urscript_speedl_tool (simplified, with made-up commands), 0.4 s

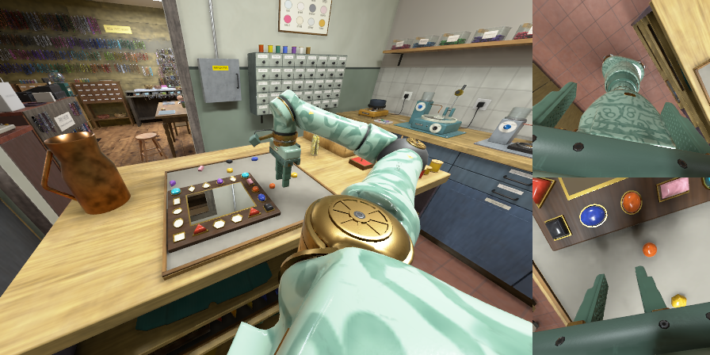R 51 298 474, 0 100 -1, -36 1 93, 37. L -294 35 -66, 0 100 0, 38 0 92, 110. Base. Head -68 32. Camera 1427, 0 52 85, 100 0 0

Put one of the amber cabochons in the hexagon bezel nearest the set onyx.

right: speedl(in_tool([-0.177, 0.163, 0.004, 0.00, -0.01, 0.17]), a=5)
right: rq_move(169)
left: speedl(in_tool([0.000, 0.000, 0.000, 0.00, 0.00, 0.00]), a=5)
left: rq_move(0)
set_base([0.000, 0.000, 0.000])
set_head([0.00, 0.00])
